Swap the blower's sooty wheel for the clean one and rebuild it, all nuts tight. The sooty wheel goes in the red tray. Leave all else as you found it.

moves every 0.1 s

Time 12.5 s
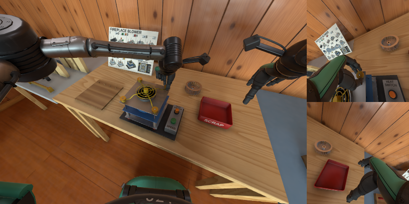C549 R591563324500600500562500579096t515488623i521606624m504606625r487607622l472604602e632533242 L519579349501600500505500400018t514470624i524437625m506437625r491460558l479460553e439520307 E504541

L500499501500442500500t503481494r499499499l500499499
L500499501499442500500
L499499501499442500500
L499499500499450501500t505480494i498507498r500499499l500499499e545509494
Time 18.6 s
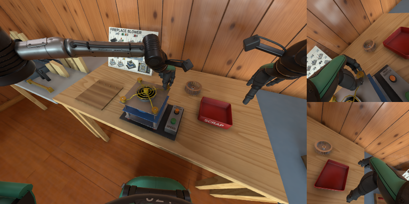C549 R591564324500600500562500579096t515488623i521606624m504606625r487607622l472604602e632533242 L519579349500600499450499414018t515470624i524436626m506438625r490459557l478459552e427520304 E504541

L501500501500443500500
L501500500500442500500e550497508
L500500500500442500500e555497505
L500500500499442500500e554499501
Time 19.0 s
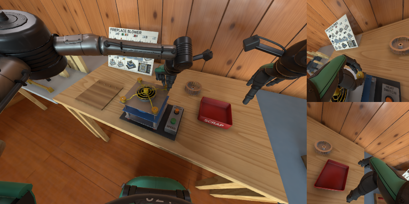C549 R591564324500600500562500579096t515488623i521606624m504606625r487607622l472604602e632533242 L519579349501600500540500408018t513471624i524438625m506438625r490458556l478458551e446518307 E504541

L500500500499441500500t505484495r500499499
L500500500499441500500
L500500499499455501500
L500500499499478501500
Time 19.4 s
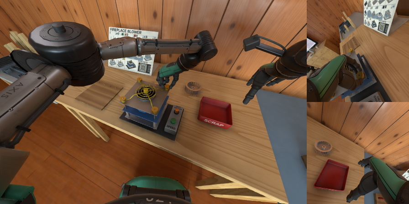C549 R591564324500600500562500579096t515488623i521606624m504606625r487607622l472604602e632533242 L519578349500600501593500464018t513471624i524438625m505438625r490457556l478458551e466523306 E504541

hold
L500500500499499500500
hold
hold
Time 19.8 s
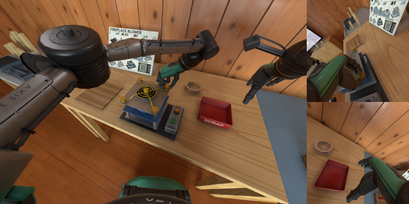C549 R591564324500600500562500579096t515488623i521606624m504606625r487607622l472604602e632533242 L519578349500600501595501469018t513471624i524437625m505438625r490457556l478458551e468523306 E504541

Lt503492498i499504499m500502499
Lt500501500i500501500m500501500
L500500500499501500500i500499500m500499500
L500500500499503500500t500501500i500498500m500498500
L500500499499509500500t501501500i500498500m500497500
L500500499499518500500t501502500i500497500m500497500
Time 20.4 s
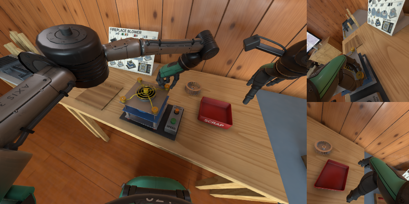C549 R591564324500600500562500579096t515488623i521606624m504606625r487607622l472604602e632533242 L519578349500600501594501466022t513473624i524435626m505436625r490457556l478458551e466523306 E504541

L500500500499535500500t501505500i500494500m500493500r500501504l500501503e474483503
L500500500500550500500t501504500m501495500e460477502
L499500499500556500500r500502507l501502506
L499499499500557500500
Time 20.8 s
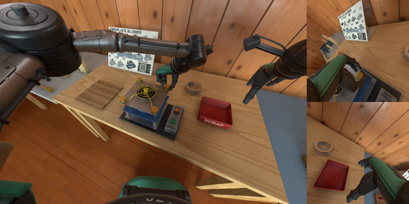C549 R591563324500600500562500579096t515488623i521606624m504606625r487607622l472604602e632533242 L520579349500600500551500414033t514477624i524429626m506429625r490459560l478460554e450516307 E504541

L499499499500557500500t501500500r500500504l500500503
L500499500500557500500r500500502l500500502
L500500500500556500500r500500502l500500502e456508492
L499499500500555500500
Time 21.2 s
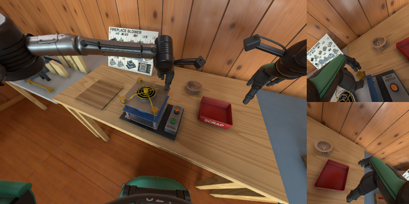C549 R591564324500600500562500579096t515488623i521606624m504606625r487607622l472604602e632533241 L520579349499600500469499405033t515477624i524429626m506429625r490459564l478460558e430518304 E504541

L499499500500550500500r500500502
L499500501500545499500
L500500502500543499500
L500500502499542499500
